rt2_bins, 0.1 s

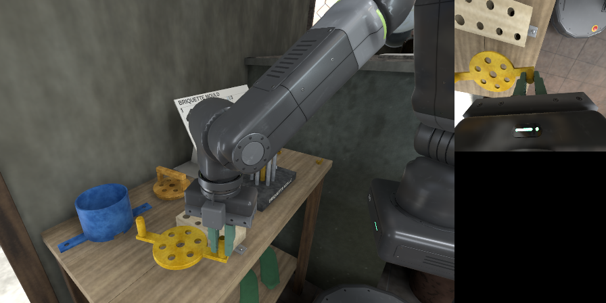R 465 325 91, 0 0 -100, -100 -8 0, 15. Camera 332 614 418, 36 -84 -41, -92 -39 0

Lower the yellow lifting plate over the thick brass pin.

0 125 111 134 128 128 124 255
